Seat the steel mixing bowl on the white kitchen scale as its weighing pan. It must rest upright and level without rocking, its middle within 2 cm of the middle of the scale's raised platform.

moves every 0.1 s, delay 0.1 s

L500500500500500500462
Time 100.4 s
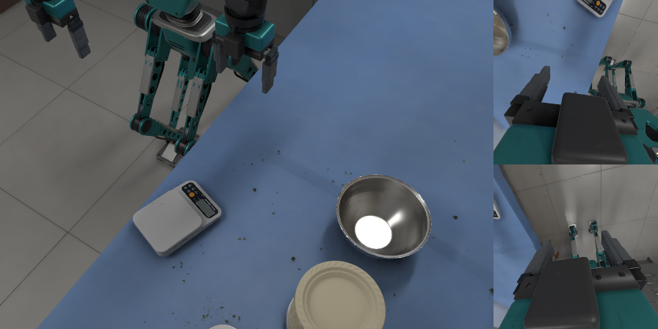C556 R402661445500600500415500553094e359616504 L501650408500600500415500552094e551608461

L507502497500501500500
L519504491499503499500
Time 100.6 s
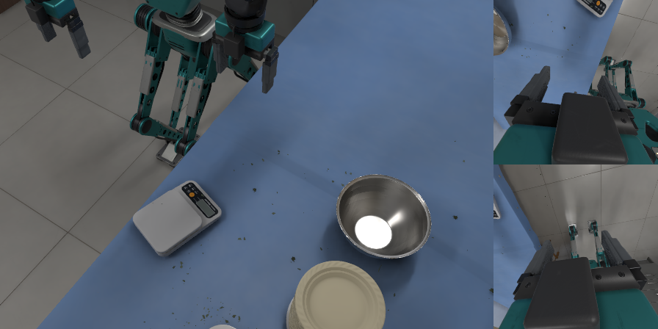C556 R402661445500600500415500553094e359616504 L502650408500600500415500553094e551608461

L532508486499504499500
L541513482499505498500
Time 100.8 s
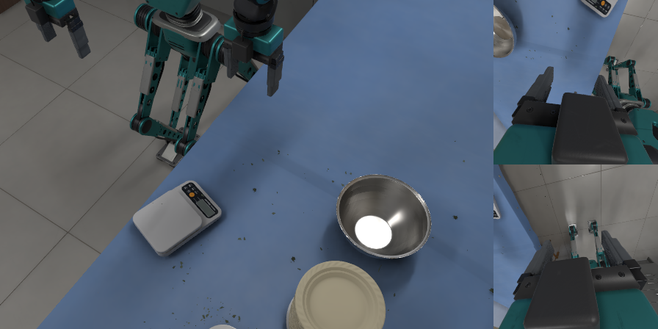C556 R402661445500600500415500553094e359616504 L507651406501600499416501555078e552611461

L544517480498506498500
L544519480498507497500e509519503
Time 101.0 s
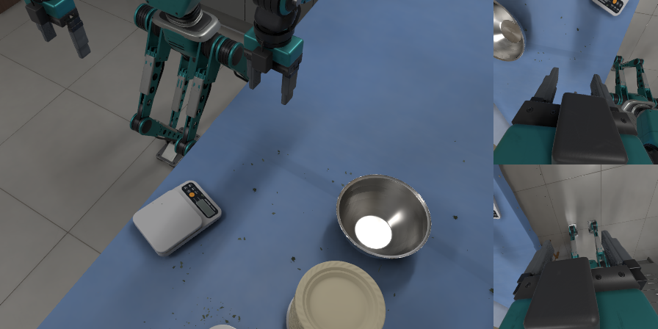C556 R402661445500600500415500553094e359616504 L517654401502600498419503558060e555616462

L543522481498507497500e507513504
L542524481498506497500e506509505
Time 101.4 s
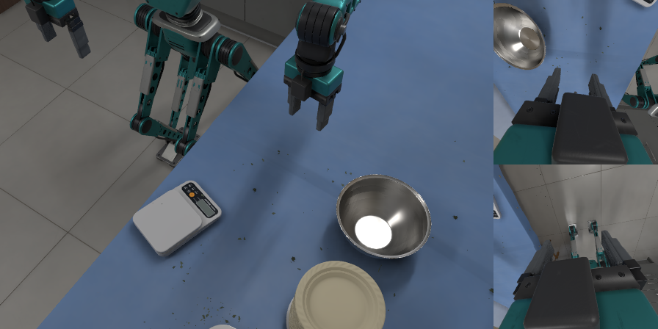C556 R402661445500600500415500553094e359616504 L533663394504600496424506565056e558623463

L538531483497507497500e503513500
L537533483498506497500e501512498
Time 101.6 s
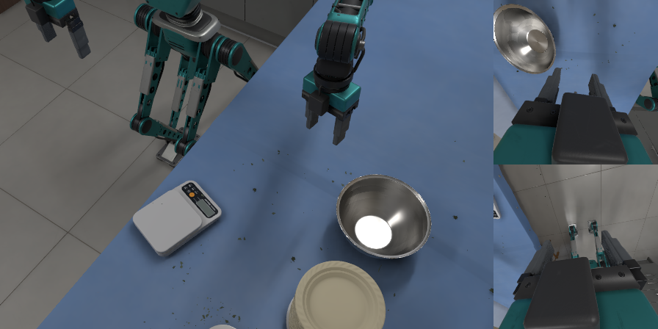C556 R402661445500600500415500553094e359616504 L544671389506600493429509570056e559626463

L533534484498506498500e500515496
L527535486498506498500
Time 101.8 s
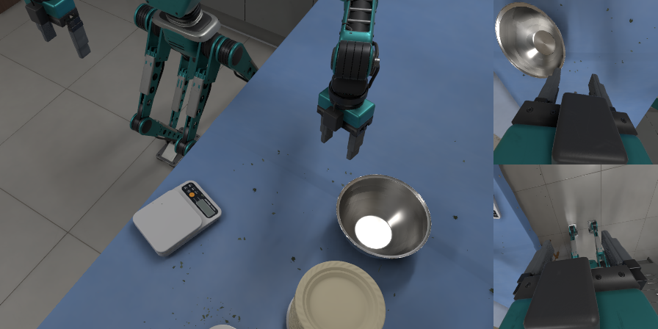C556 R402661445500600500415500552094e359616504 L552678386507599492432511573056e559629463

L520532489498505498500
L513527493498504498500
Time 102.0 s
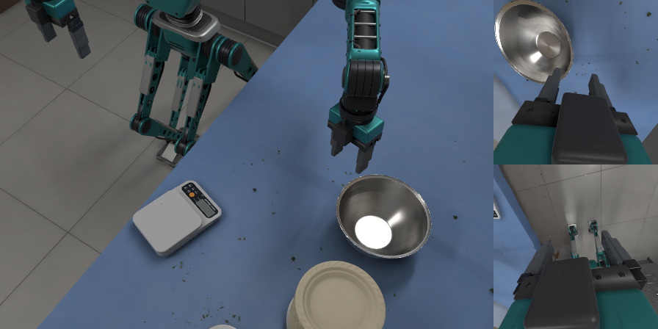C556 R402661445500600500415500553094e359617504 L557686383508599490436512576056e559633462

L507518496
L502507498
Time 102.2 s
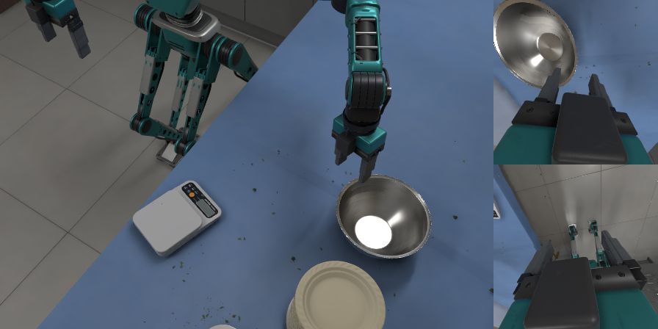C556 R402661445500600500415500552094e359617504 L560692382509599489438514577056e559635461

hold
hold
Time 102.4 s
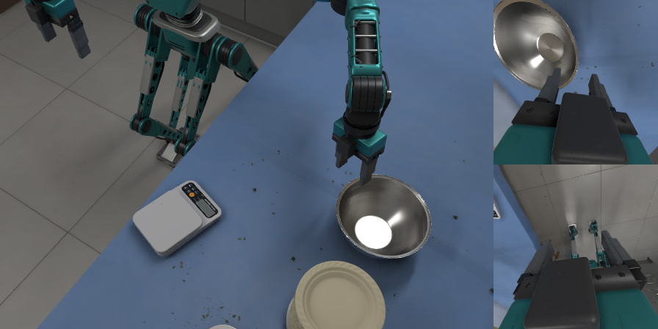C556 R402661445500600500415500553094e359617504 L560693381509599489438514577056e559636461

L501512499
L503524497
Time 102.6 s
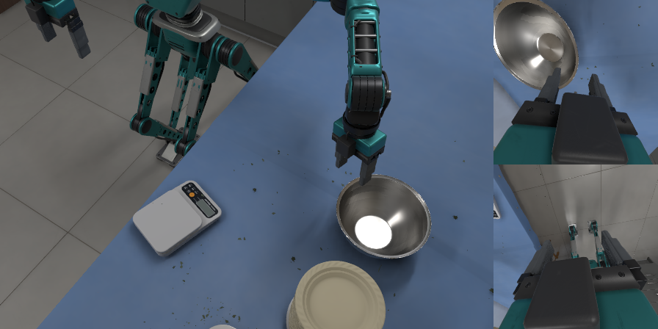C556 R402661445500600500415500553094e359617504 L560693381509599488438515577056e559636461

L504530496
L503529496
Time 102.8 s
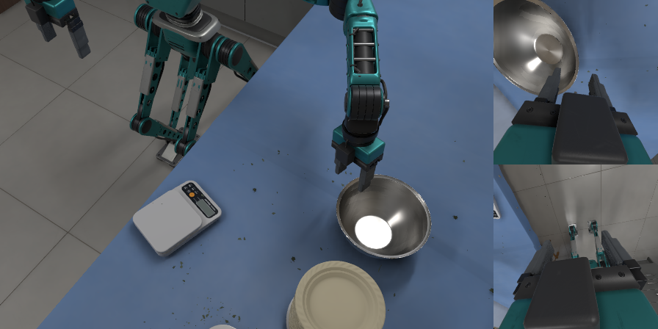C556 R402661445500600500415500552094e359617504 L561699380509599489438514577056e559639460

L502524497
L502518498
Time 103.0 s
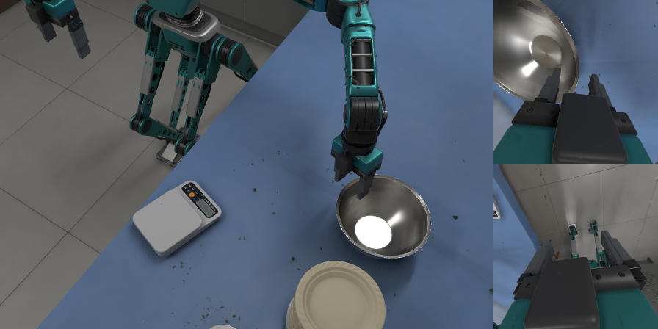C556 R402661445500600500415500552094e359617504 L561706380509599489438514577056e558643459

L502510499
L500503499
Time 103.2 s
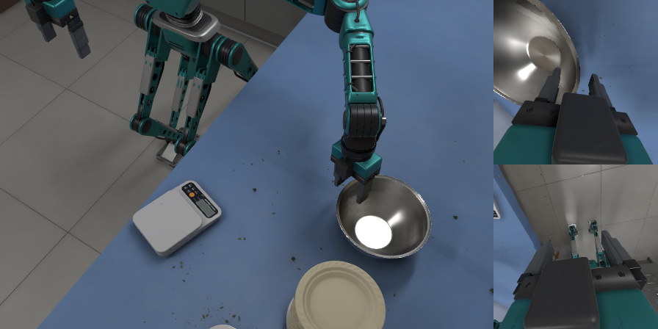C556 R402661445500600500415500552094e359617504 L562709379509599489438514577056e557645459

hold
hold
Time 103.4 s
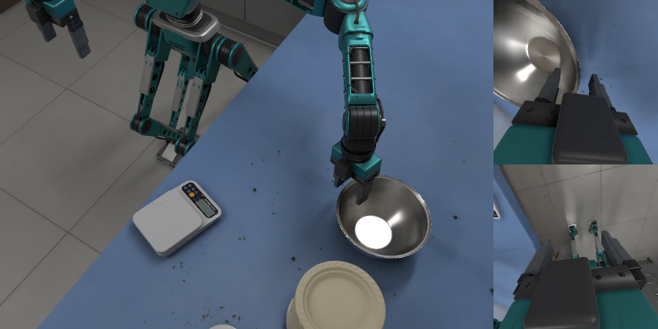C556 R402661445500600500415500553094e359617504 L562709379509599489438514577056e557646459

L500500500500500500460
L500500500500500500460
L500500500500500500460
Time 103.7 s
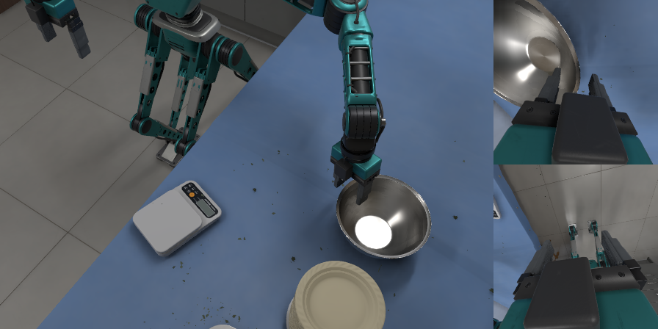C556 R402661445500600500415500553094e359617504 L562709379509599489438515577056e557646459

L500500500500500500460
L500500500500500500460
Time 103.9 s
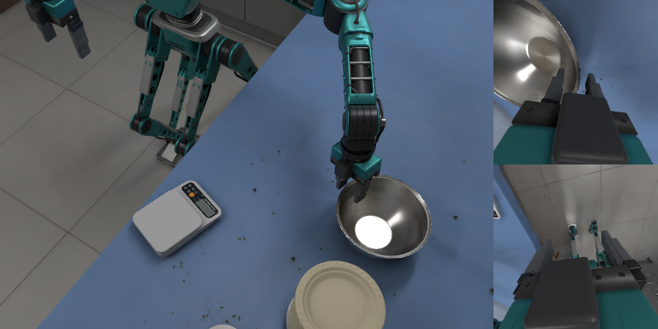C556 R402661445500600500415500553094e359617504 L562709379509599489438515577039e557646459

L500500500500500500466
hold
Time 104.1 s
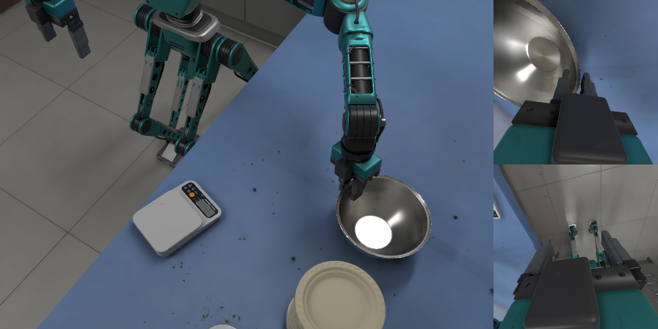C556 R402661445500600500415500553094e359617504 L562709379509599489438515577021e557646459

hold
hold
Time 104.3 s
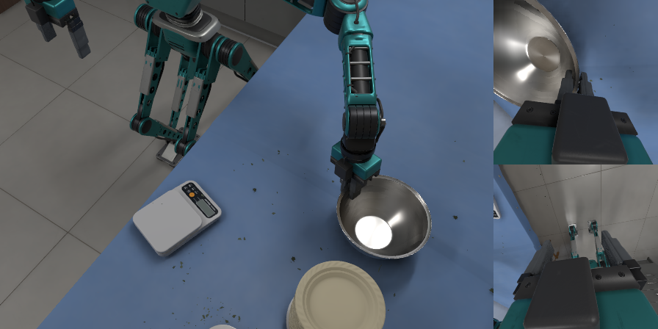C556 R402661445500600500415500553094e359617504 L562709379509599489438514577016e557646459

hold
L497489500
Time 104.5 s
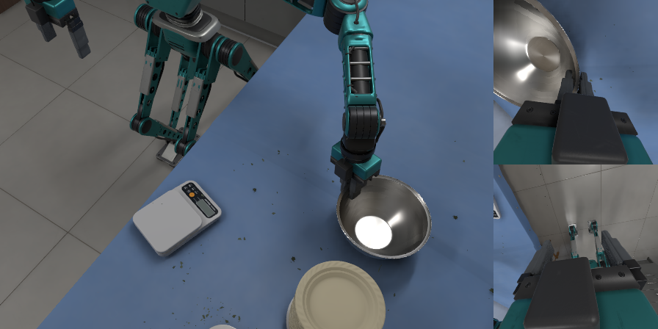C556 R402661445500600500415500553094e359617504 L562709379509599489438514577015e557646459

L491479500
L480472500499501499500
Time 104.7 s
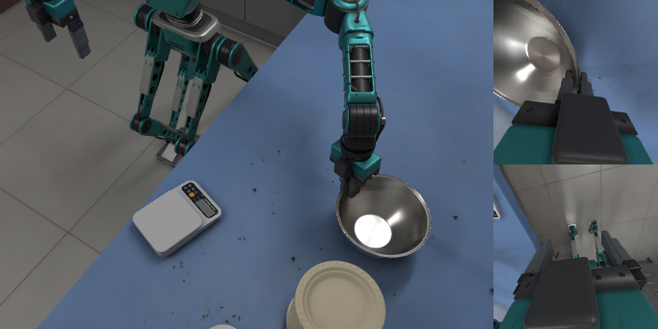C556 R402661445500600500415500553094e359617504 L561707379509599489438514577015e557646459

L468472501499502500500
L460475502500503500500
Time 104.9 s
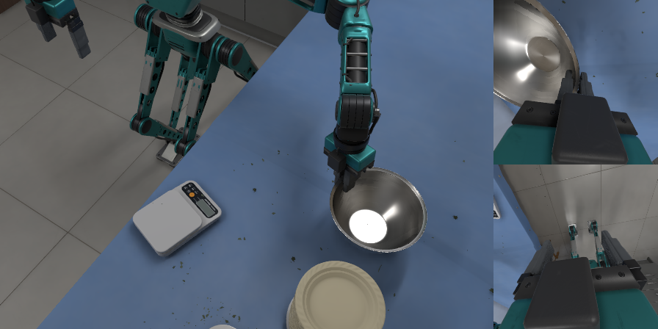C556 R402661445500600500415500553094e359617504 L555701379509599489439515578015e558644459

L456479503500504500500
L452484503499505500500
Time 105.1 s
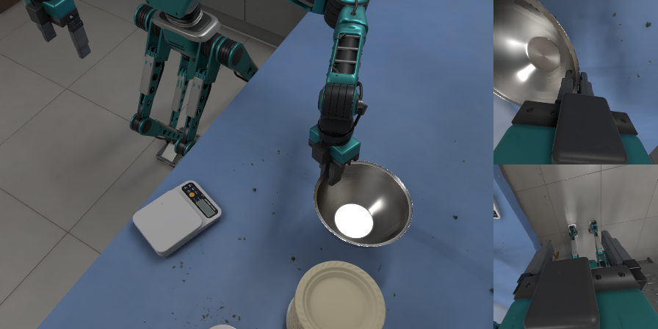C556 R402661445500600500415500552094e359617504 L546695380509599489441514579015e557644459

L451486504499506500500
L451489504500506500500
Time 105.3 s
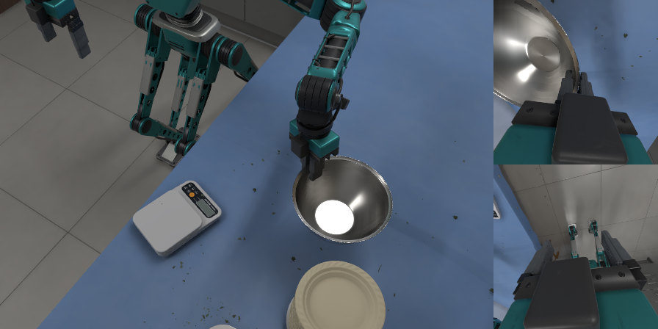C556 R402661445500600500415500553094e359617503 L535692381508599488444515582015e556647457

L451491503500505500500
L450493503500505500500
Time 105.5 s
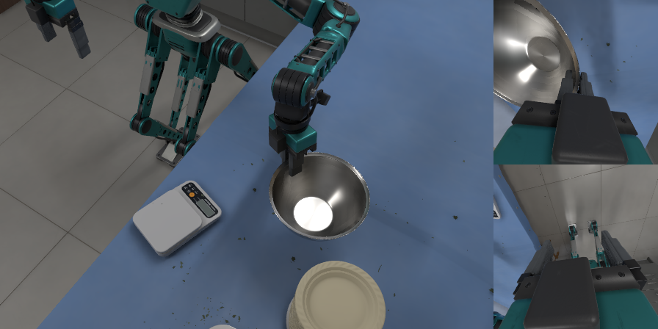C556 R402661445500600500415500553094e359617504 L524690382508599488448514584015e552652454

L449493503500505500500e477513483
L449495503499505500500e478505483
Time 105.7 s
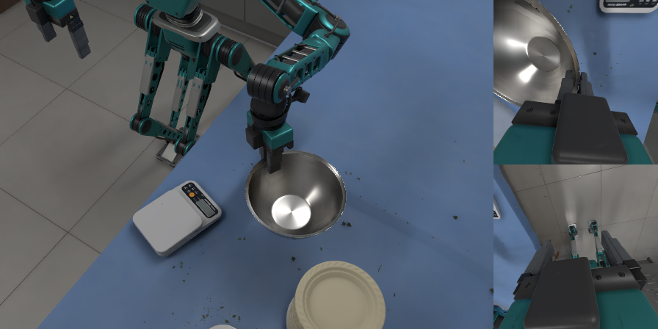C556 R402661445500600500415500553094e359617504 L513688383507599488451514586015e547657450

L450496503499505500500e480498484
L450497504500505501500e478496483
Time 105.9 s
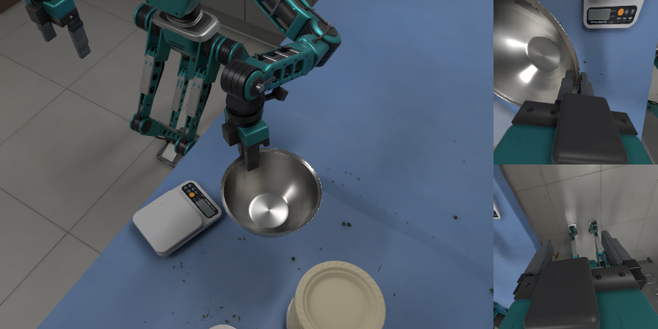C556 R402661445500600500415500553094e359616504 L501687383507599487454515588015e542658446

L449498504500505501500e475497483
L449500503499505500500e473498484
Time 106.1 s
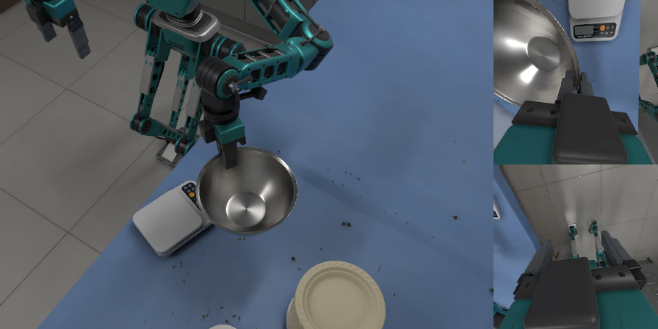C556 R402661445500600500415500553094e359616504 L490687384506599487457514589015e537657442

L450501503499505500500e472497485
L450503503499505500500e470498486
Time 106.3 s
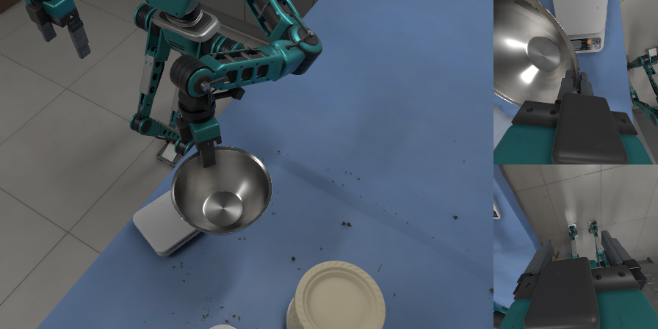C556 R402661445500600500415500553094e359616504 L479687385506599487461514591015e530657438

L451506503499505500500
L455508502500505500500
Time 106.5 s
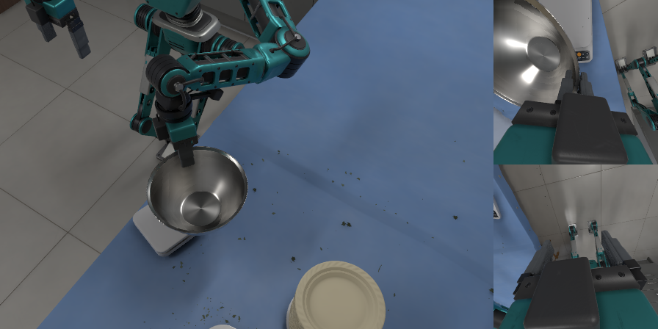C556 R402661445500600500415500553094e359616504 L467688386506599487464515592015e523656435

L461511502500504501500
L472513502
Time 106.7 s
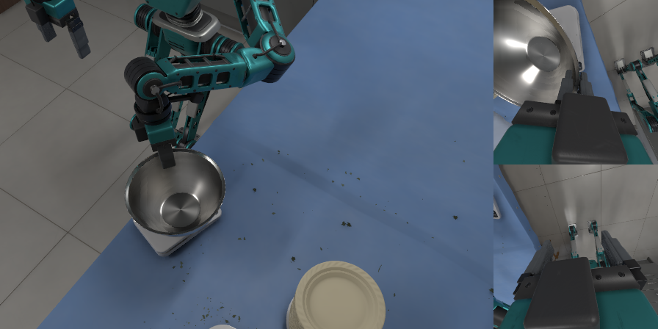C556 R402661445500600500415500553094e359616504 L460690386505599487467514593015e516657432

L483514501
L492508500499500500500
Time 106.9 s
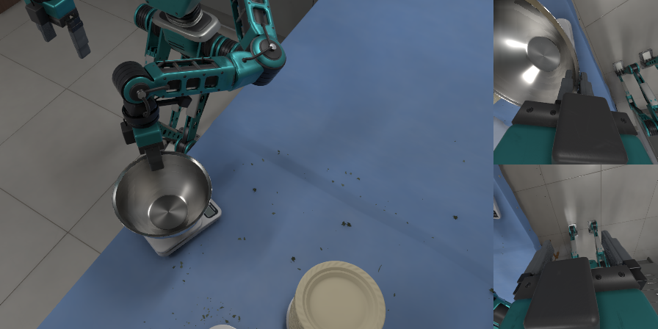C556 R402661445500600500415500552094e359616504 L452693387504599487468514594015e511659431

L498502500
hold
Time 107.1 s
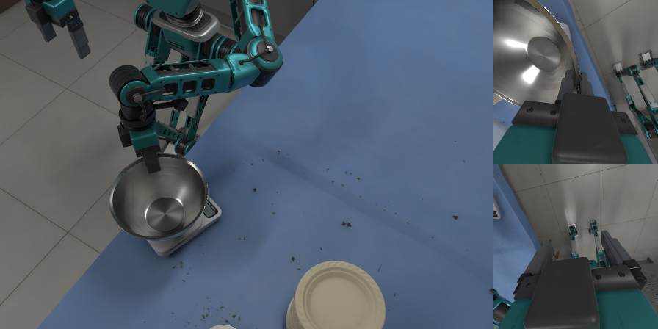C556 R402661445500600500415500552094e359616504 L451695387504599487468514594015e509660431

hold
hold
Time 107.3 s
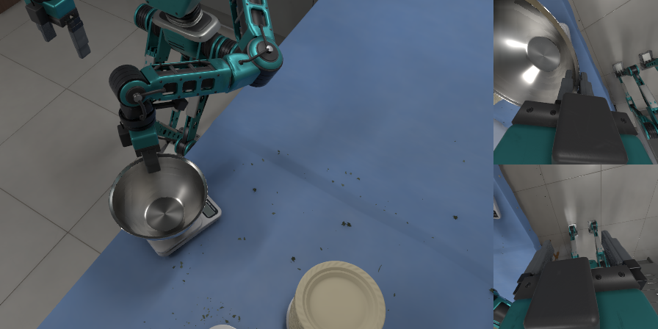C556 R402661445500600500415500553094e359616504 L451695387504599487468514594015e509660431

L500506500
L500512500
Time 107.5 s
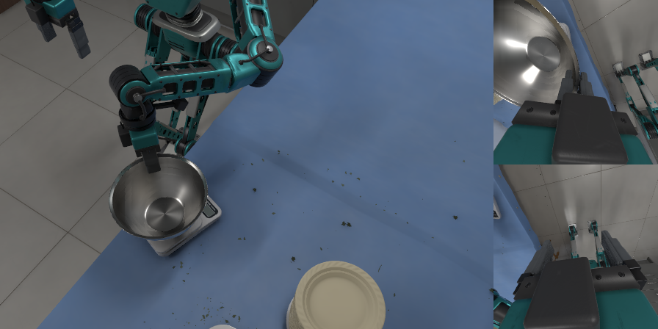C556 R402661445500600500415500553094e359616504 L451695387504599487468514594015e509660431

L500513500
L500511500
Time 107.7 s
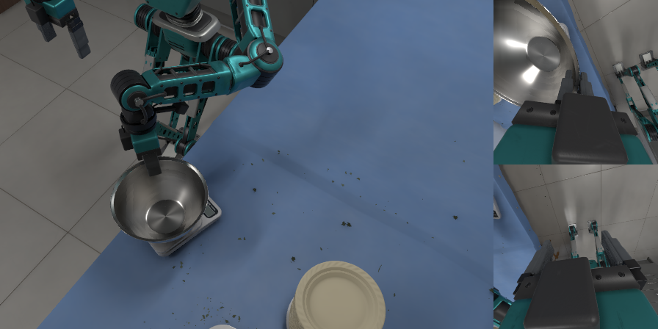C556 R402661445500600500415500553094e359616504 L451699387504599487468514594015e509661432

L500508500
L500505500
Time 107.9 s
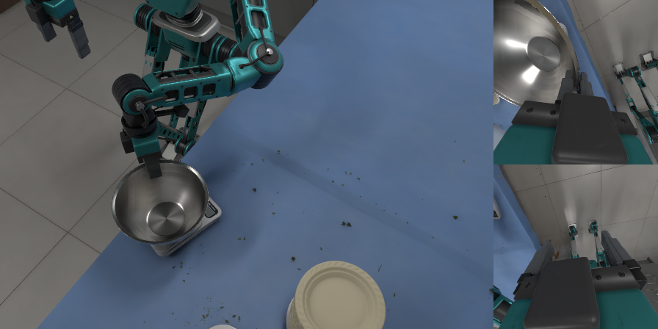C556 R402661445500600500415500553094e359616504 L451701387504599487468514594015e510662432

hold
L500500500
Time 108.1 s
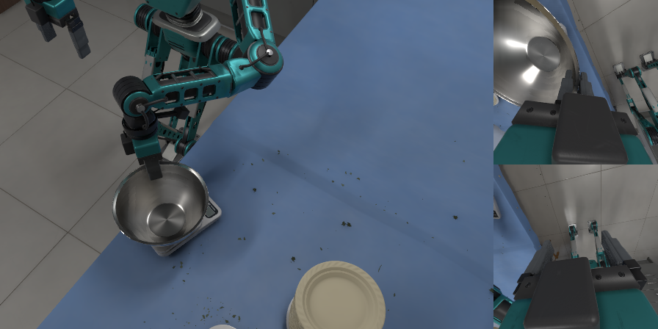C556 R402661445500600500415500553094e359616504 L451702387504599487468514594015e510663432

hold
hold
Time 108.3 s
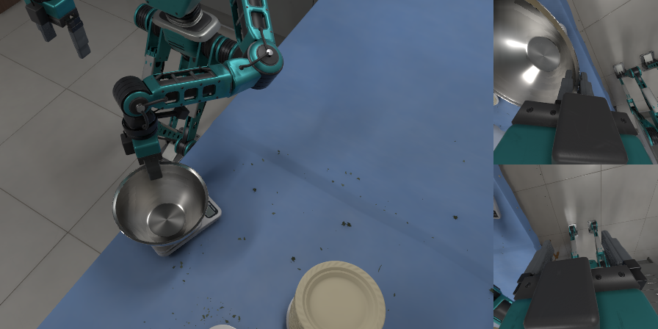C556 R402661445500600500415500553094e359616504 L451702387504599486468514594015e510663432

L500500500500500500540
L500500500500500500540
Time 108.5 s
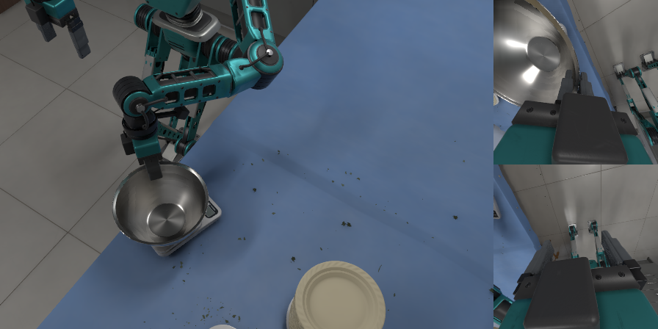C556 R402661445500600500415500553094e359616504 L451702387504599486468514594015e510663432

L500500500500500500540
L500500500500500500534
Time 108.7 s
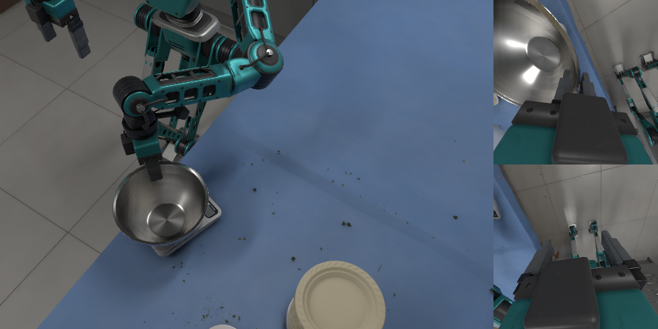C556 R402661445500600500415500553094e359616504 L451702387504599487468514594027e510663432

hold
hold
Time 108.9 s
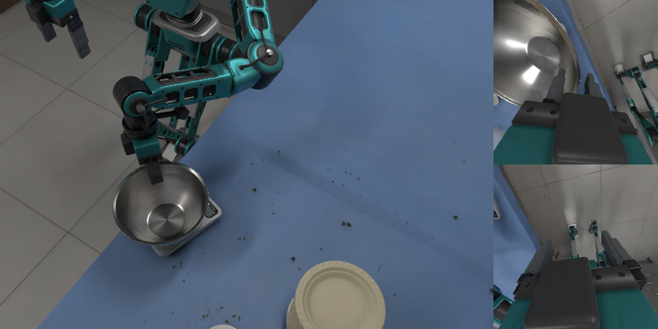C556 R402661445500600500415500553094e359616504 L451702387504599487468514594040e510663432

hold
hold
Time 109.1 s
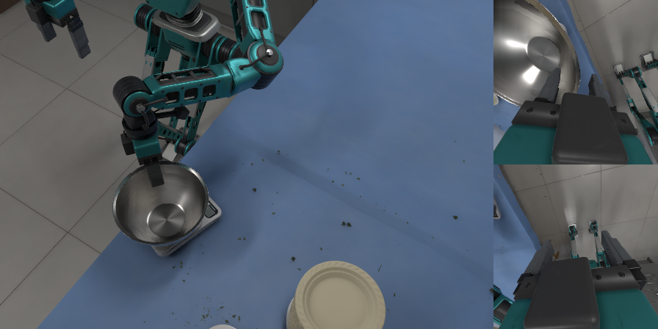C556 R402661445500600500415500553094e359616504 L451702387504599487468514594056e510663432

L500494501
L499479504
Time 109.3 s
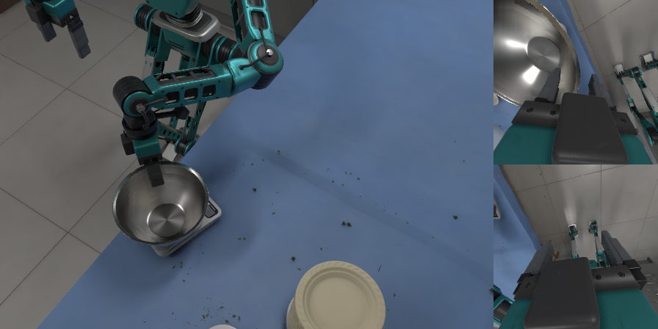C556 R402661445500600500415500553094e359616504 L451702387504599487468514594056e510663432

L497464508e499483495
L495456515e502473494
